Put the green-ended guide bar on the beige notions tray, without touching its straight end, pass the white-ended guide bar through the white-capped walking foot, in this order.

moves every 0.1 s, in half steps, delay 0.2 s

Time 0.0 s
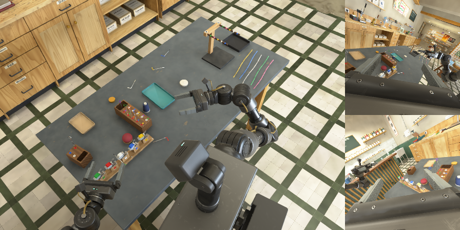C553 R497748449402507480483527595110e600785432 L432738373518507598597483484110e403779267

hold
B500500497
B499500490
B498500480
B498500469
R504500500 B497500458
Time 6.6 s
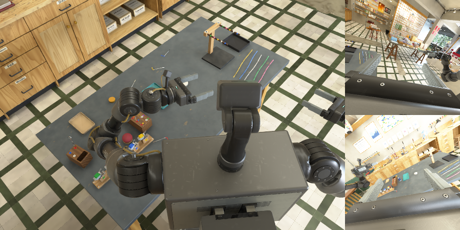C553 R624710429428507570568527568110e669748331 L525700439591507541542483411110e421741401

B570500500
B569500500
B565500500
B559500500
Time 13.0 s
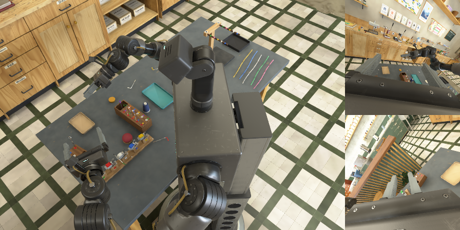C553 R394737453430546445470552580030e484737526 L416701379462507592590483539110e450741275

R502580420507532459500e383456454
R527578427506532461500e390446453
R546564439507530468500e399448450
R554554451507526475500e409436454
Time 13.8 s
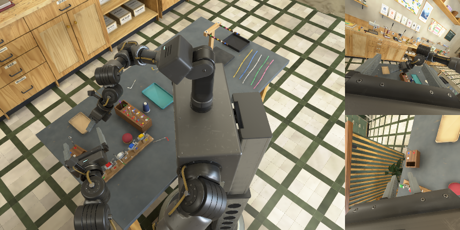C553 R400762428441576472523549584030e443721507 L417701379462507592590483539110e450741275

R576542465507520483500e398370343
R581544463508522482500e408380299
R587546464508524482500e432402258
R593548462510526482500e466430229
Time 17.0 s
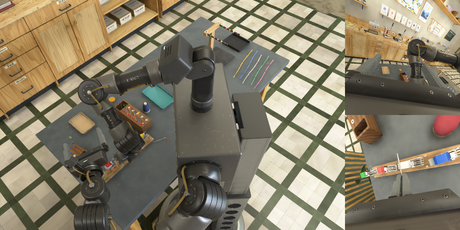C553 R428806409459591504565527571001e417703433 L417701379462507592590483539110e450741275

hold
R510500491
R519500482
R528500475
R529500473
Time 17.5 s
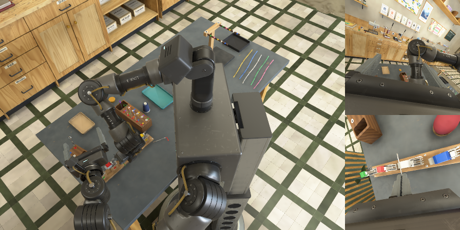C553 R429806409459591503565527571002e417703433 L416701379462507592590483539110e450741275

R530500471
R529496473
R526482474
R522464479e510470452
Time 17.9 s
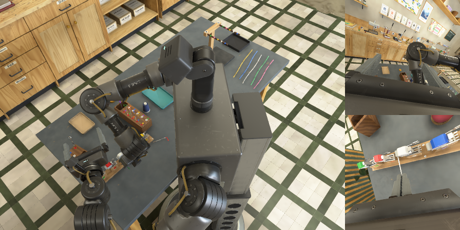C553 R434806403459591504565527571002e420705424 L417701379462507592590483539110e450741275

R508434491500498500500e504422456
R491416511501494498500e491394490
R461428540503488499500
R435456566505482498500
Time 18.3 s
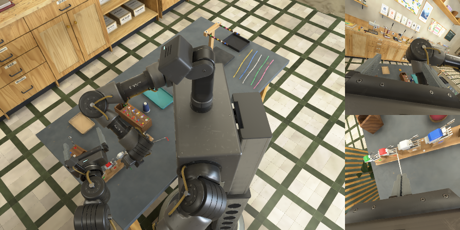C553 R437797400458591503564527571002e422700414 L417701379462507592590483539110e450741275

R417478582505478498500e459474687
R413486587504476500500
R415488586504476500500e498496712
R419490583507476499500e518512706
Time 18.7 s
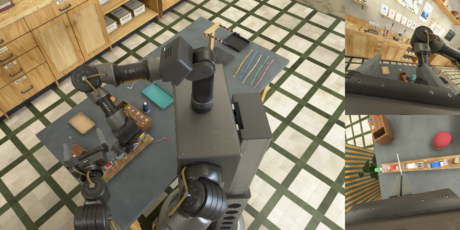C553 R425788412460591501556524580002e416686434 L416701379462507592590483539110e449741275

R419492583510476498500e532518690
R418500584514476497500e537514647
R417506586517476496500e535502606
R417510586519478495500e527494573
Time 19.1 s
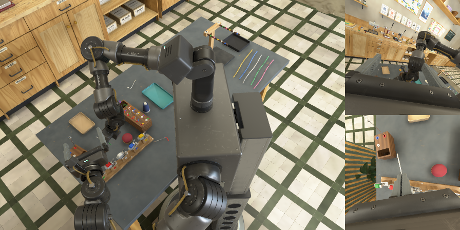C553 R409787429461592500543519588002e417687473 L417701379462507592590483539110e450741275

R420514585523480492500
R421518583527480492500e509508524
R422524584531480489500e504520506
R423532587533482488500
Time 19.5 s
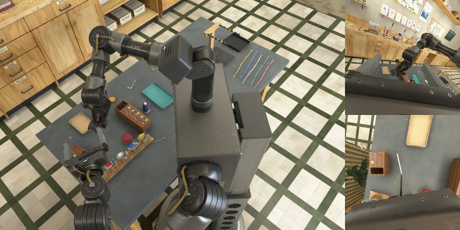C553 R393789446464593507530504595002e423687489 L417701379462507592590483539110e449741275

R423532589536482487500e488530471
R423534587537482485500e484536461
R425536583536484483500e483546449
R429542578533484484500e485556444
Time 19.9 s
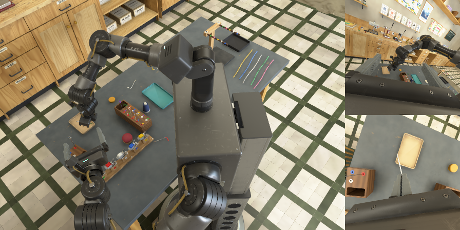C553 R378795463471593524517481597002e423691488 L417701379462507592590483539110e450741275

R447554558524488489500e491566446
R469566537516492494500e495564450
R487562514e498554460
R497544503504498500500e503542477
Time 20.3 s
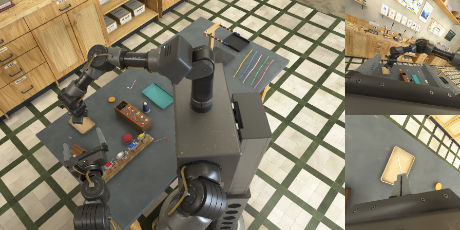C553 R365806477478589539505461592002e420705476 L416701379462507592590483539110e450741275

R500524496
hold
hold
hold
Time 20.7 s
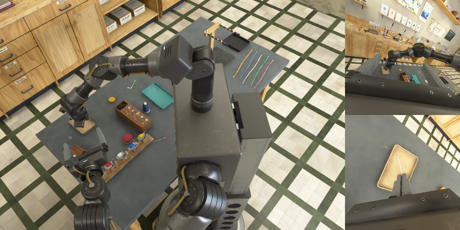C553 R365812477478589540505459591002e420710473 L417701379462507592590483539110e450741275

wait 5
R502512501
R504526502
R506532502
R503528499
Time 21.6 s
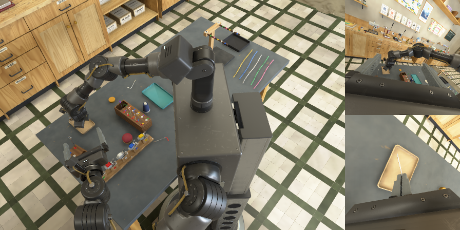C553 R365814477478589540505460591002e420711472 L417701379462507592590483539110e450741275

R500520496
R502516494
hold
hold
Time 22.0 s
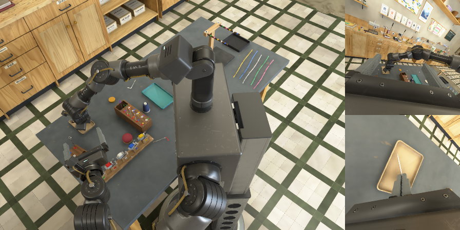C553 R365819477477589541505459591002e421716470 L417701379462507592590483539110e450741275

hold
hold
hold
R498498499500500500510
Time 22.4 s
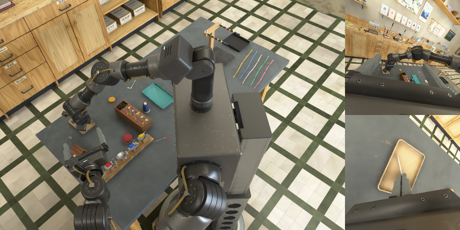C553 R365820477477589540505459591002e421716470 L416701379462507592590483539110e450741275

R498496499500500500508
hold
hold
R502500501
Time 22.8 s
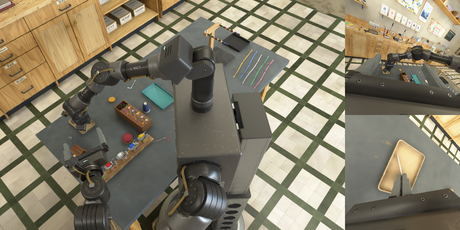C553 R365819477477589540505459591010e421716469 L417701379462507592590483539110e450741275

hold
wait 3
R500484500
R502466501499502502500
R507442509498506506500
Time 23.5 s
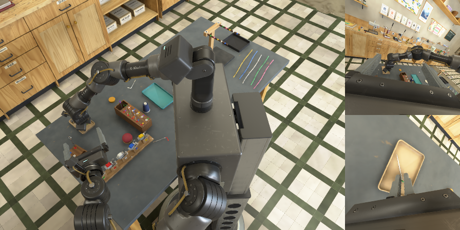C553 R365819477477589540505460591010e421716470 L417701379462507592590483539110e450741275

R518430519492512508516
R531426539487524516500
R545434557480536522500
R557444570474544526500
